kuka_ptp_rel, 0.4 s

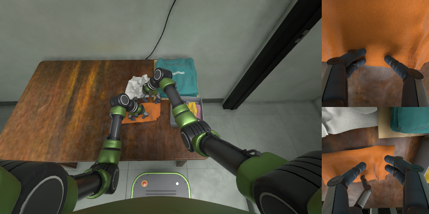R joints -22 30 65 38 -82 108, 597 61 73, -2 0 -100, 5 -100 0, 39, tips 0 -29 146, 12 28 147, -12 28 147. L joints -3 3 93 37 -88 96, 506 140 18, 7 4 -100, 7 -100 -3, 39, tips 0 28 145, 12 -28 147, -12 -28 147. Torso joints 623. Base. Head 0 60. Camera 100 1 862, 50 0 -87, 0 -100 0

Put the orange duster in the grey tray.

R: PTP_REL {A1 -0.06, A2 0.02, A3 0.03, A4 -0.01, A5 -0.01, A6 0.08}
R: GRIP(39.8)
L: PTP_REL {A1 0.47, A2 0.02, A3 -0.05, A4 0.07, A5 -0.27, A6 -0.38}
L: GRIP(29.9)
L: SET_thumb({thumb_x 0.0, thumb_y -3.8, thumb_z -0.1})
L: SET_index({index_x 0.0, index_y 5.4, index_z -0.2})
L: SET_middle({middle_x 0.0, middle_y 4.6, middle_z 0.1})
